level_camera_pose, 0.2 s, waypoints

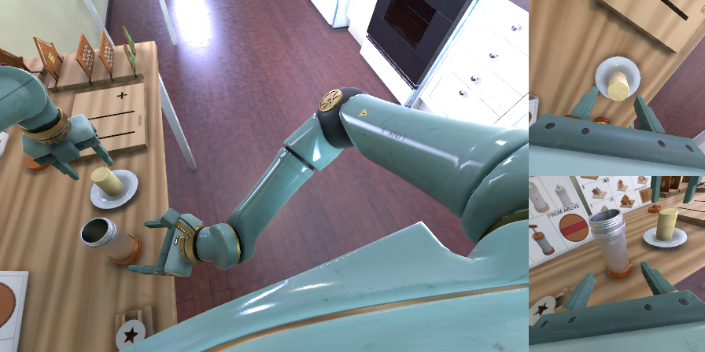R -253 527 157, -92 38 9, 10 -1 100, 82. L -396 477 323, 0 100 0, 86 0 52, 64. Base. Camera 589, 0 85 53, 100 0 0
R437632289408538509510499600082 L401619331500600500586500552064 B500500500

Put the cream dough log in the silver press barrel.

L401625331500600500586500551064
